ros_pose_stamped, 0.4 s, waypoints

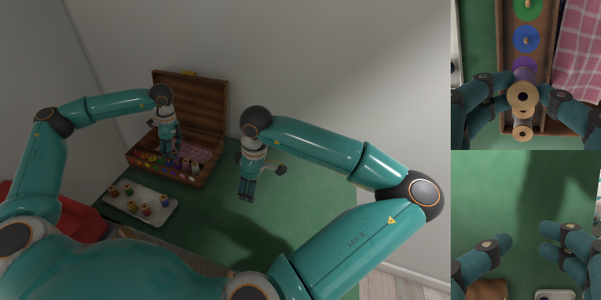R 394 -180 962, 0 0 -100, -99 14 0, 24, tips 0 -21 146, 12 20 146, -12 20 147. L 543 126 912, 1 1 -100, 99 -14 0, 18, tips 0 17 145, 12 -18 146, -12 -17 146. Base. Camera 1 -219 1479, 71 20 -68, 24 -97 -3
right_pose: {position: {x: 0.3942, y: -0.1799, z: 0.9624}, orientation: {x: 0.655, y: -0.756, z: 0.000, w: 0.000}}
right_gripper: {position: 0.0243}
right_thumb: {thumb_x: 0.0000, thumb_y: -0.0214, thumb_z: 0.1456}
right_index: {index_x: 0.0115, index_y: 0.0201, index_z: 0.1465}
right_middle: {middle_x: -0.0115, middle_y: 0.0199, middle_z: 0.1465}
left_pose: {position: {x: 0.5427, y: 0.1263, z: 0.9116}, orientation: {x: -0.756, y: -0.654, z: -0.005, w: 0.002}}
left_gripper: {position: 0.0179}
left_thumb: {thumb_x: 0.0000, thumb_y: 0.0174, thumb_z: 0.1448}
left_index: {index_x: 0.0115, index_y: -0.0180, index_z: 0.1463}
left_middle: {middle_x: -0.0115, middle_y: -0.0174, middle_z: 0.1459}
base: {forward: 0.0000, left: 0.0000, turn_left: 0.000}

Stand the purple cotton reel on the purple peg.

right_pose: {position: {x: 0.3943, y: -0.1799, z: 0.9624}, orientation: {x: 0.655, y: -0.756, z: 0.000, w: 0.000}}
right_gripper: {position: 0.0239}
right_thumb: {thumb_x: 0.0000, thumb_y: -0.0212, thumb_z: 0.1455}
right_index: {index_x: 0.0115, index_y: 0.0201, index_z: 0.1467}
right_middle: {middle_x: -0.0115, middle_y: 0.0200, middle_z: 0.1467}
left_pose: {position: {x: 0.5437, y: 0.1256, z: 0.9045}, orientation: {x: -0.756, y: -0.654, z: 0.000, w: -0.002}}
left_gripper: {position: 0.0031}
left_thumb: {thumb_x: 0.0000, thumb_y: 0.0064, thumb_z: 0.1408}
left_index: {index_x: 0.0115, index_y: -0.0081, index_z: 0.1432}
left_middle: {middle_x: -0.0115, middle_y: -0.0096, middle_z: 0.1430}
base: {forward: 0.0001, left: 0.0000, turn_left: 0.000}
